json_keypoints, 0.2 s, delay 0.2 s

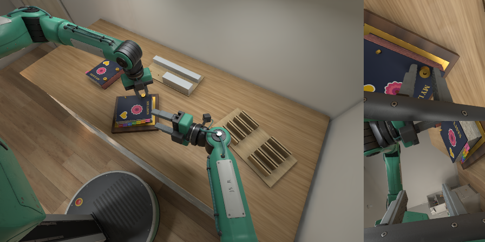R 476 -73 170, -32 94 -9, -12 -14 -98, 60. L 543 122 69, -1 -1 -100, 90 -44 0, 25. Base. Camera 344 -337 659, 33 36 -87, 70 -71 -3
{"right": {"points": [514.5, -186.1, 180.7, 480.7, -67.6, 208.6, 471.2, -78.5, 130.4]}, "left": {"points": [544.1, 123.8, 188.5, 563.3, 112.4, 68.4, 522.6, 132.4, 68.6]}, "base": [0.0, 0.0, 0.000]}

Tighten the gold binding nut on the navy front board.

{"right": {"points": [514.7, -186.2, 180.4, 480.9, -67.7, 208.4, 471.3, -78.6, 130.2]}, "left": {"points": [544.7, 123.7, 188.4, 561.5, 118.5, 68.3, 525.4, 126.3, 68.6]}, "base": [0.0, 0.1, 0.000]}
